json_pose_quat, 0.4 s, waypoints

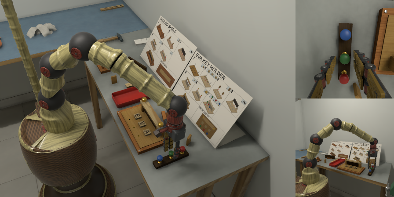R 453 -471 65, 0 1 -100, -10 100 1, 43. Base. Camera 44 -1112 1073, 30 67 -68, 91 -42 0
{"arm": {"position": [0.453, -0.471, 0.065], "rotation": [0.001, 0.048, -0.999, -0.005], "gripper": 0.043}, "base": [0.000, 0.000, 0.000]}

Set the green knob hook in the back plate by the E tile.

{"arm": {"position": [0.452, -0.470, 0.061], "gripper": 0.002}}
